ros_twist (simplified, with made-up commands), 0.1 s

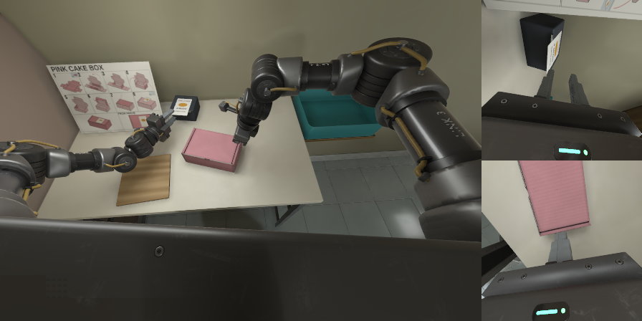R 505 35 162, 13 26 -96, 98 -19 8, 0. L 661 340 118, 94 -29 -18, 17 -5 98, 30. Base. Head 3 60. Camera 116 4 686, 50 2 -87, 5 -100 0

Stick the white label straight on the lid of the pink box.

right_twist: {linear: {x: 0.000, y: 0.000, z: 0.000}, angular: {x: 0.00, y: 0.00, z: 0.00}}
right_gripper: {position: 0.000}
left_twist: {linear: {x: 0.035, y: -0.020, z: -0.099}, angular: {x: 0.00, y: 0.00, z: 0.00}}
left_gripper: {position: 0.024}
cmd_vel: {linear: {x: 0.000, y: 0.000}, angular: {z: 0.00}}
head: {pan: 0.00, tilt: 0.00}
